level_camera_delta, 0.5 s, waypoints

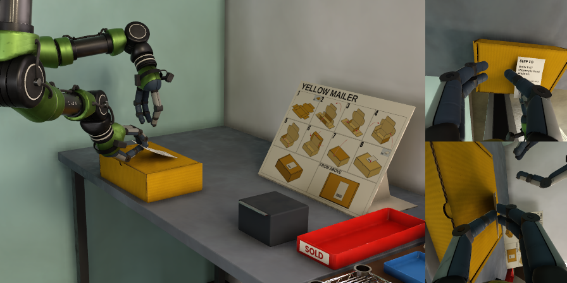R -194 477 1690, 56 35 75, 33 -93 18, 0, tips 0 -5 144, 12 6 146, -12 6 146. L -179 435 1819, 0 100 0, 58 0 -81, 28, tips 0 23 146, 12 -22 146, -12 -22 147. Base. Camera 1398, 0 27 96, 100 0 0

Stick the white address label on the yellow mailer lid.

R498504499497499506500t500517491i500483491m500483491 L504504492500500500501t500500500i500500500m500500500 B500500500
